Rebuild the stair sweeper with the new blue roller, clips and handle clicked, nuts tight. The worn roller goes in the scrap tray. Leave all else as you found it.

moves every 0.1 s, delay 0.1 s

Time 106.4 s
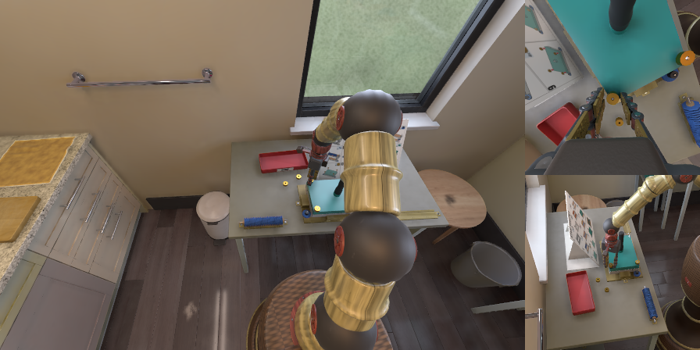C553 R558715405500600500441500419033e551568332

R499498499500556500500
R499498499500551500500
R499499499500532500500
R500498499500512500500
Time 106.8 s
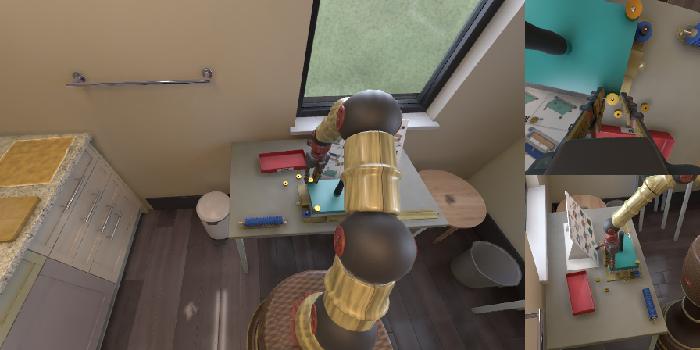C553 R558714404500600500402500482028e551568332

hold
hold
hold
R500498499501500500490
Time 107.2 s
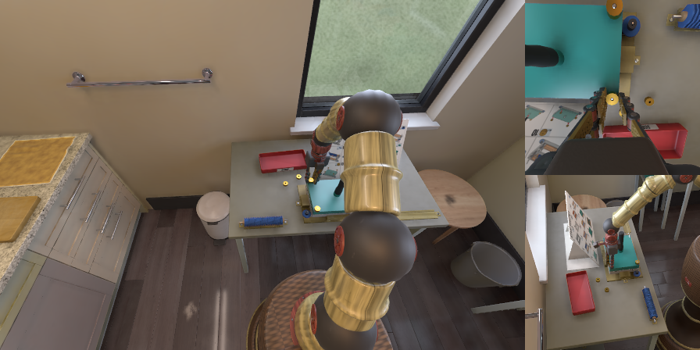C553 R558714404500600500401500487023e551568333

hold
hold
R500498499500477500500
R500498499500455500500
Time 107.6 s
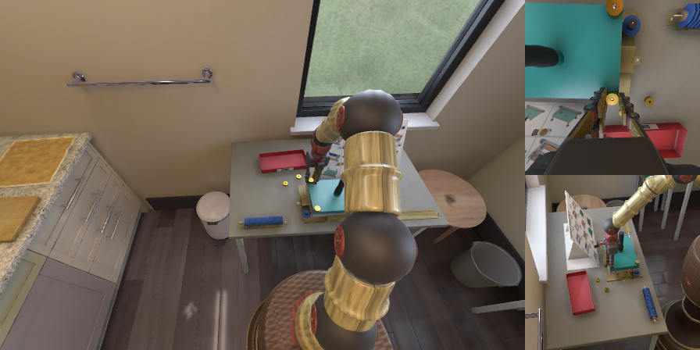C553 R558714405500600500401500483023e551568332

R500498499500447499500
R500498499500446499500
R499498499500446500500
R499498499500446500500
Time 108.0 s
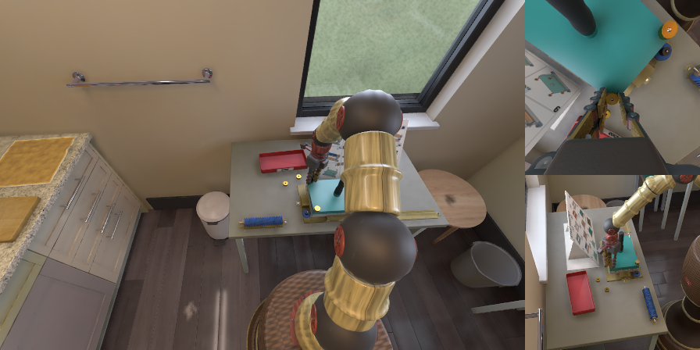C553 R558714405500600500443500418023e551568332

R499498499500446500500
R499498499500446500500
R499498499500446500500
R499498499500445500500
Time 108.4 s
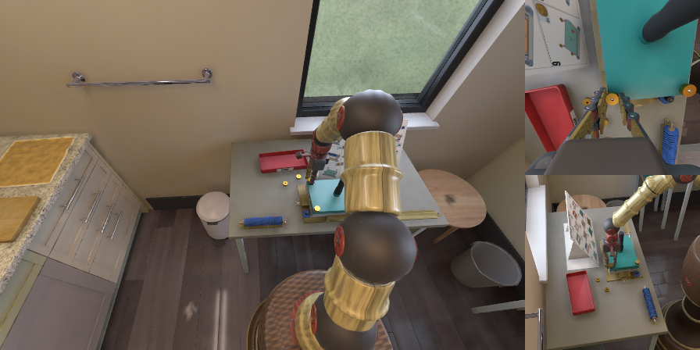C553 R558714405500600500519500402023e551568333

R499498499500446500500
R499498499500446500500
R499498498500446500500
R499498498500446500500
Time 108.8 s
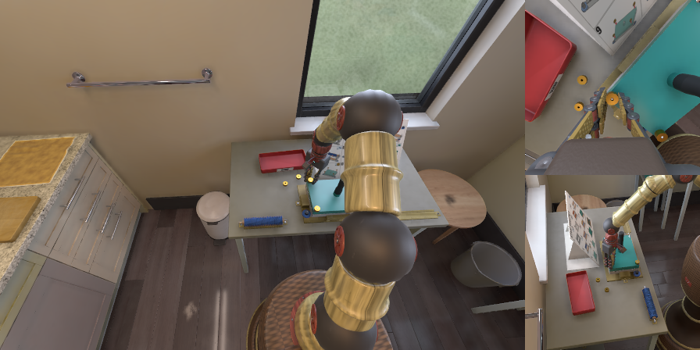C553 R558714405500600500585500447023e551568332

R499498498500446500500
R499498499500446500500
R499498499500446500500
R499498498500446500500
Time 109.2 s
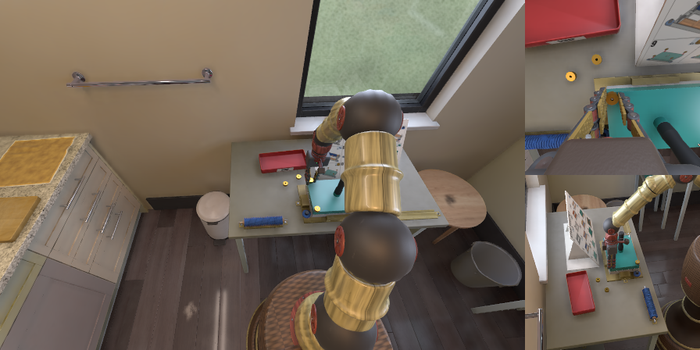C553 R558714405500600500597500524023e551568333

R499498498500446500500
R499498499500446500500
R499498499500446500500
R500498498500449500500
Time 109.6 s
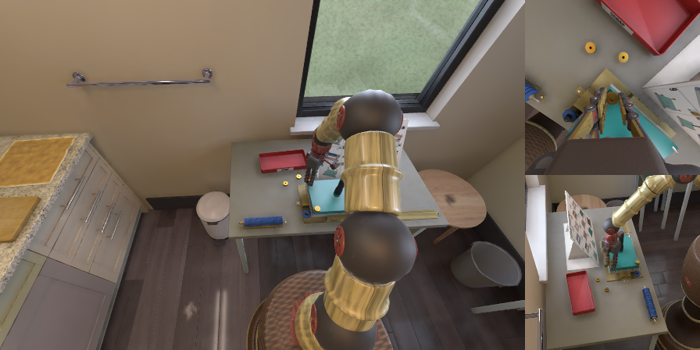C553 R558714405500600499550501587023e551568333

R500496498501468500500
R499494498
R499495498500498500500
R500497499
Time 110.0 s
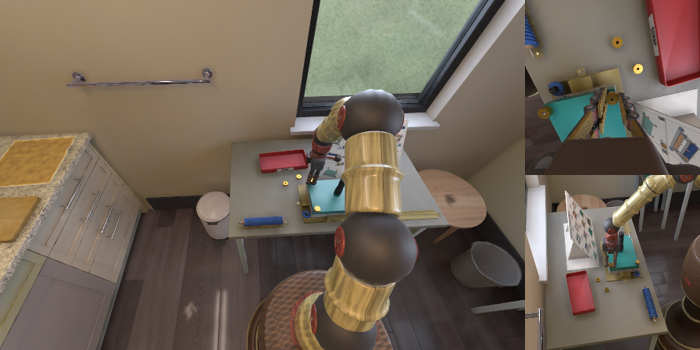C553 R558713404500600500513500599023e551567332

hold
hold
R499493499
R499487499500501499500
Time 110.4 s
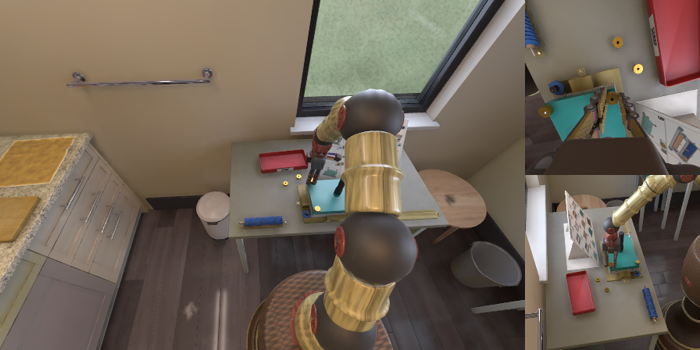C553 R558713404499600500513501599023e551567332

R499482498500504499500
R497481497500508500500
R488485493500513500500
R478492489500517500500
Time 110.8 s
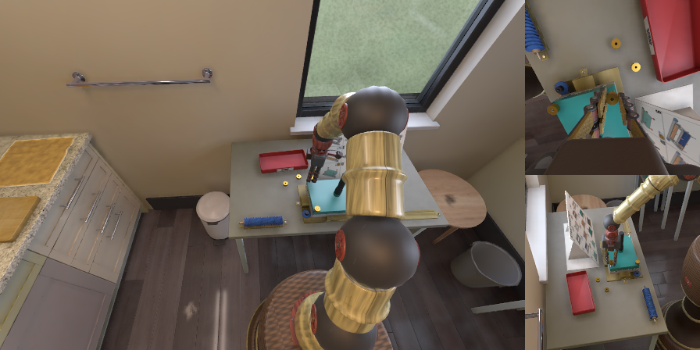C553 R557707404500600500521500598023e549563328

R472501486500519500500
R470509484500519500500
R470514484500519501500
R470515485500519501500
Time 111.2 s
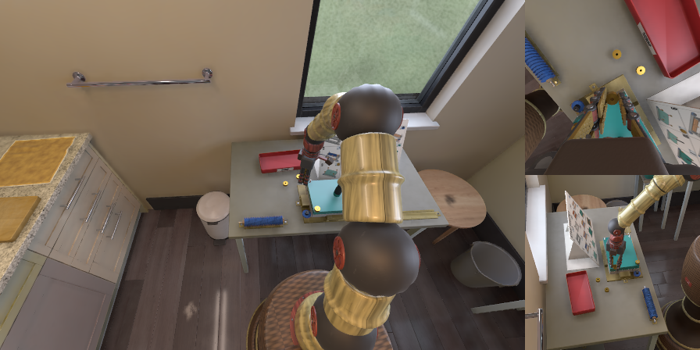C553 R546709398501600500548500588023e543562327

R471514485500519501500
R471515484500519500500
R471515484500519500500
R472515484500519501500
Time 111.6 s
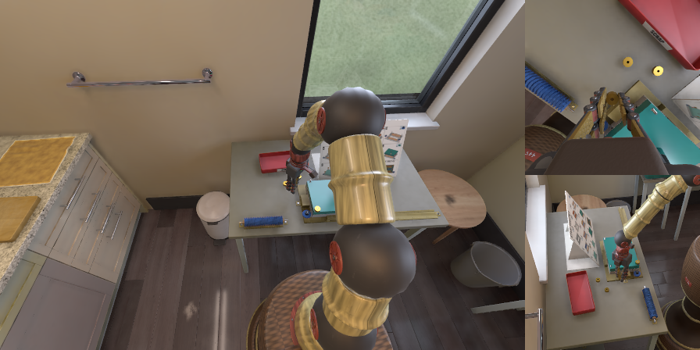C553 R533716392501600500571500571023e537564327

R474516485500519501500
R477517488501520501500
R481518490500520501500
R486517492500519501500
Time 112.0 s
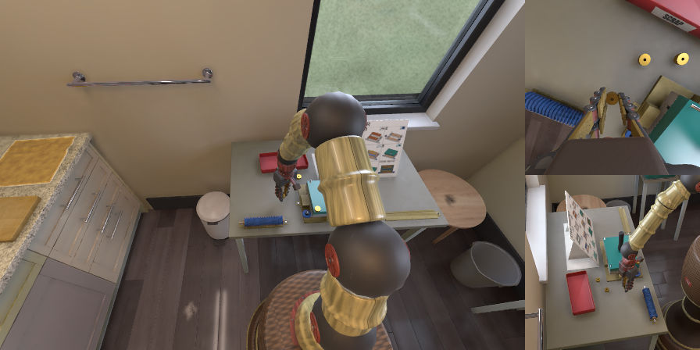C553 R522724386500600500588500547023e531568329

R492514495500519500500
R496512497500518500500
R499510498500512501500
R500507499501506501500
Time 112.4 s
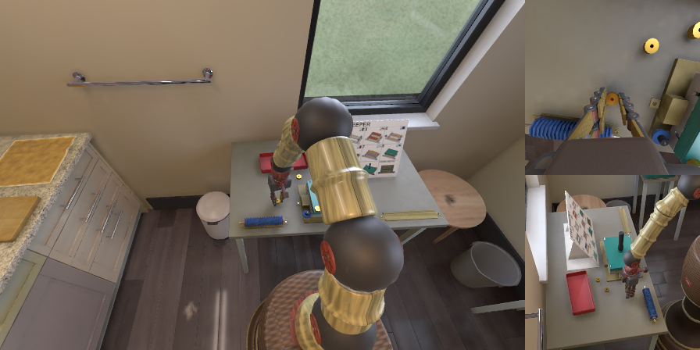C553 R519731385500600499598500522023e529572331

R501505499
R501503499
R501501499500500500500
hold
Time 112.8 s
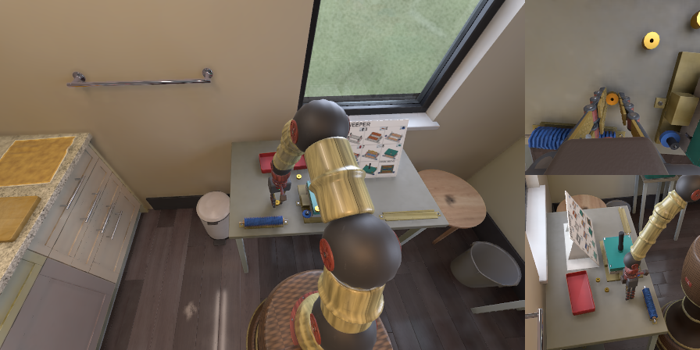C553 R519733385500600500598500519023e529573332

hold
R501499499
hold
hold
hold
R501498499
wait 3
R500498499500500500512
hold
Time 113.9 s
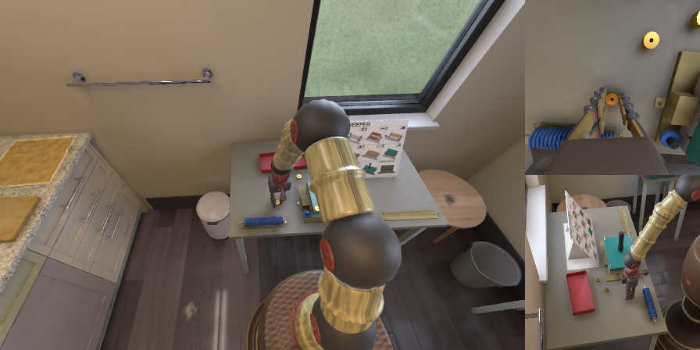C553 R519733384500600500598500518023e529573332

hold
R501499500
hold
hold
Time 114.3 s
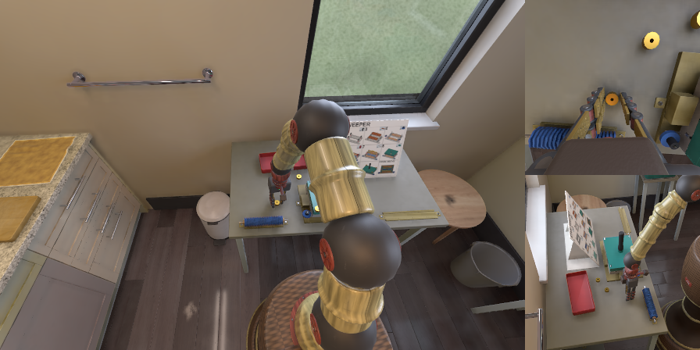C553 R519733385500600500598500518035e529573332

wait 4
R502498499
hold
hold
R501498499500500500507
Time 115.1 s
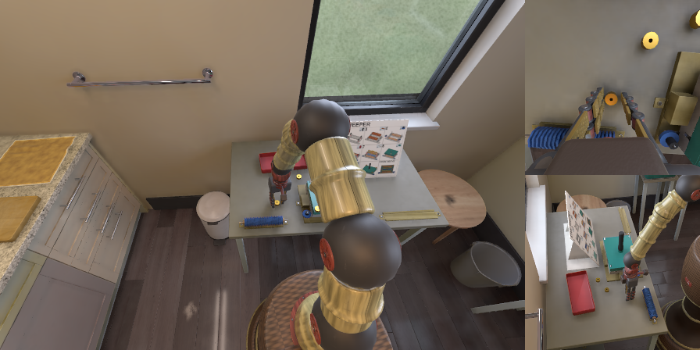C553 R519733385500600500598500518035e529573332

R501491499500502500500
R502480499500505500500
R509467496500511500500
R518460492500517500500
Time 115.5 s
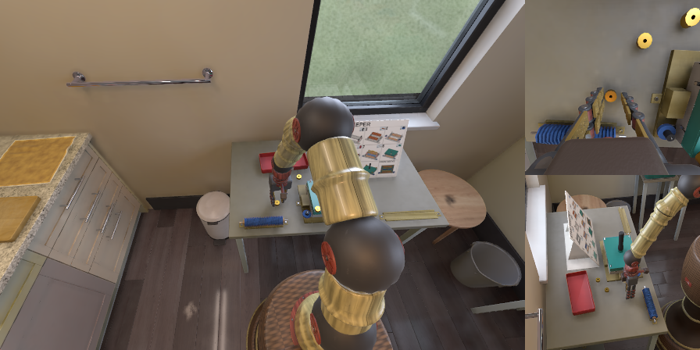C553 R521725384500600500599500510040e531567327

R530461487500519500500
R540466483500519500500
R547473480499520500500
R549479479499520500500
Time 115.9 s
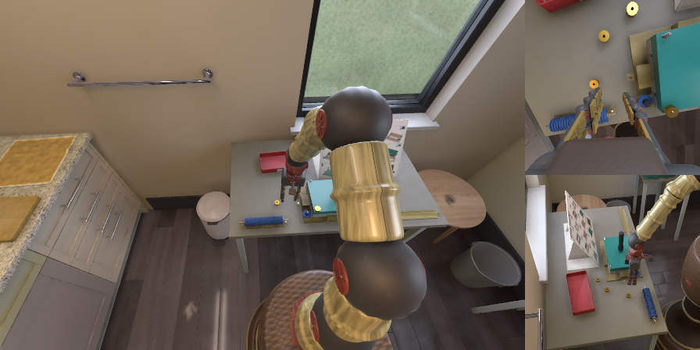C553 R536711378499600501598501481042e540556316

R550483479499520499500
R548485479499520499500
R542492481500519499500
R533501485500519499500
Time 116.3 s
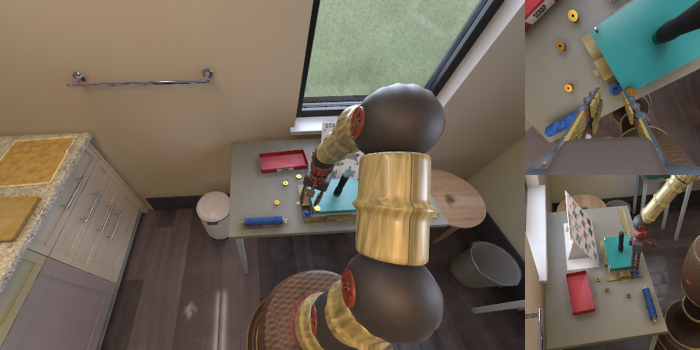C553 R555705370499600501588501453042e549551308

R520508491499520499500
R509509496499522499500
R502506498499530499500
R500501499500540500500
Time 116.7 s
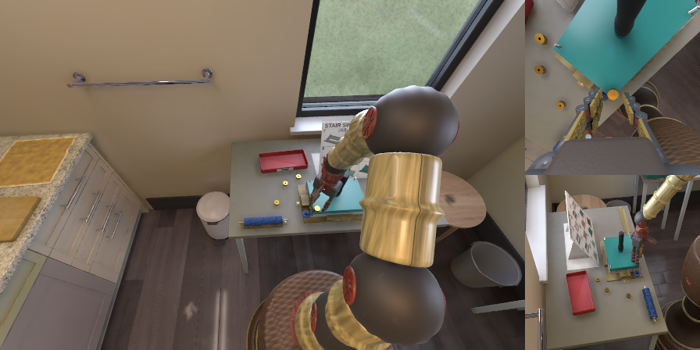C553 R561709367500600500566500425042e551552309

R500498499501545500500
R500498498500546500500
R499499499500546500500
R499499500500543500500
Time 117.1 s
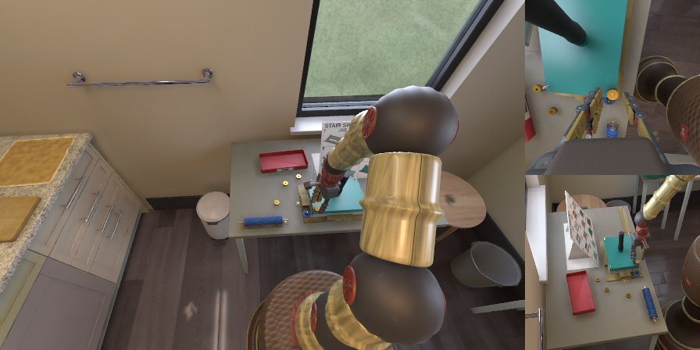C553 R561709367500600500504500400042e551552310

R500499499500527500500
R500498499
hold
hold
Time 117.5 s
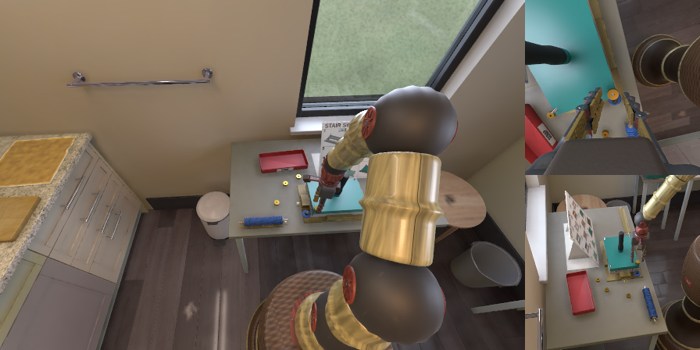C553 R561709367500600500480500402042e551552309

hold
hold
hold
R499499499
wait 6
R500505498
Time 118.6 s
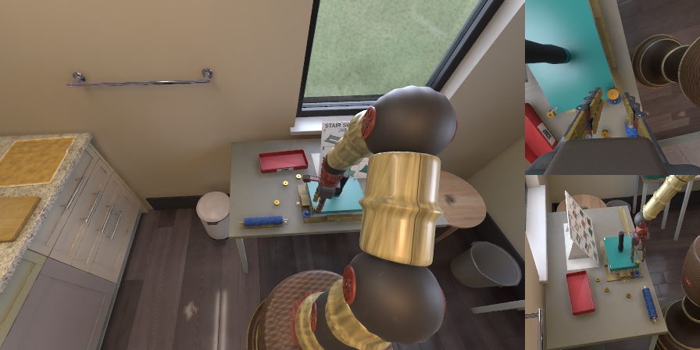C553 R561709367500600500480500402042e551552310

R500512498500500500471
R500514498
R500510498
R500504498
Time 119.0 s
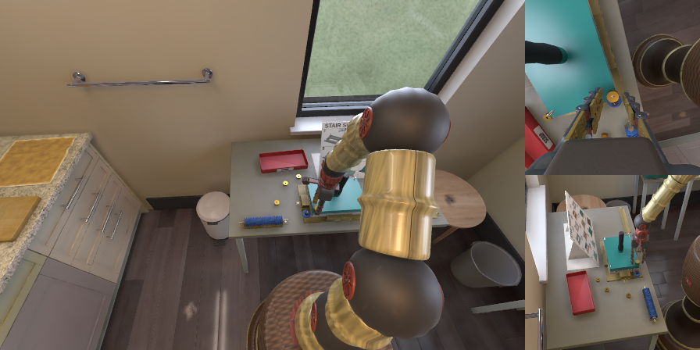C553 R561714367500600500480500402042e552555313

hold
R500498499
hold
hold
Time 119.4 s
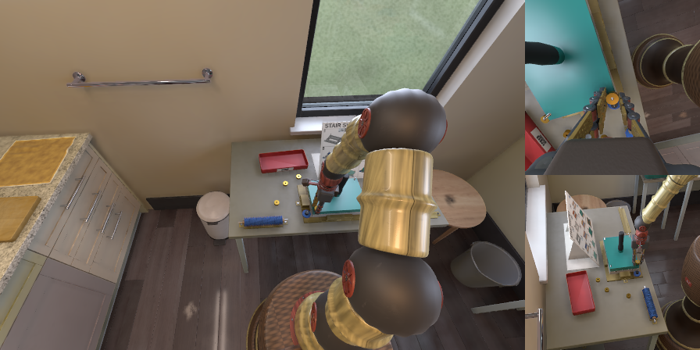C553 R561715367500600500480500402024e552556313

hold
R500498499501486500500
R500498499501471500500
R500498500500459499500
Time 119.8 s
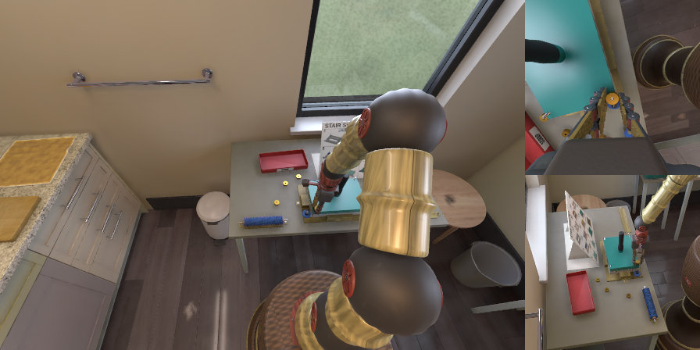C553 R561715367500600500494500400023e552556313

R500498500500452499500
R500498500500449500500
R500498499500449500500
R500498499500449500500
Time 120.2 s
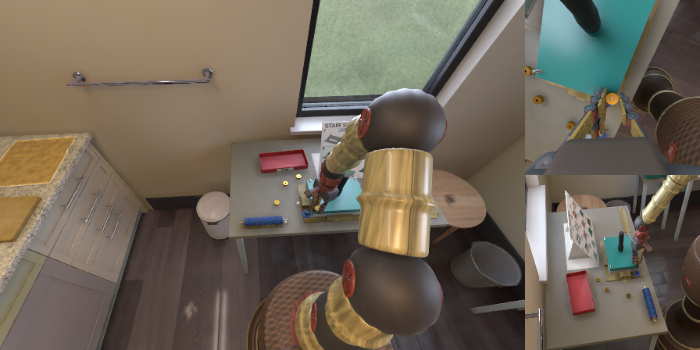C553 R561715367500600500561500420023e552556313

R500498499500448500500
R500498499500448500500
R500498499500448500500
R500498499500449500500
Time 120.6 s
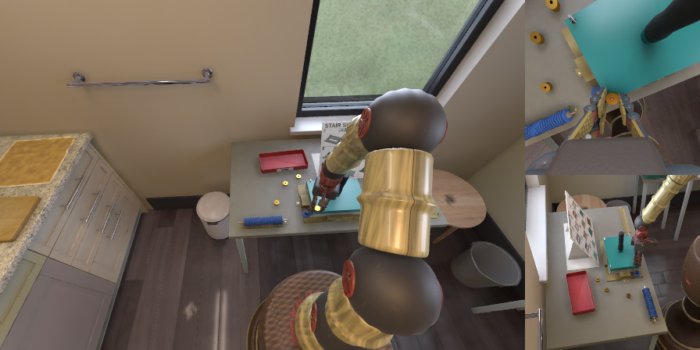C553 R561715367500600500599500485023e552556313

R500498499500449500500
R499498499500448500500
R499498499500448500500
R499498499500448500500
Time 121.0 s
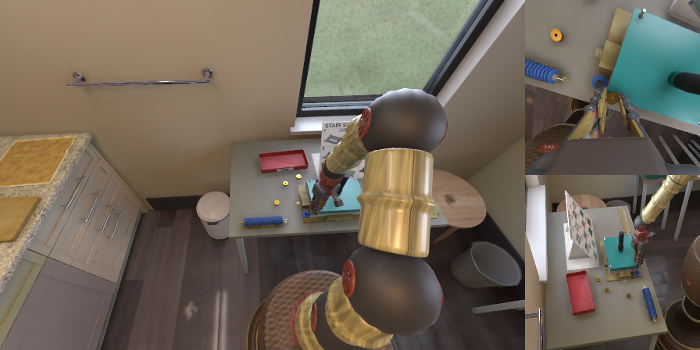C553 R561715367500600500581500558023e552556313

R500498498500448500500
R500498498500448500500
R499498498500449500500
R499498499500449500500
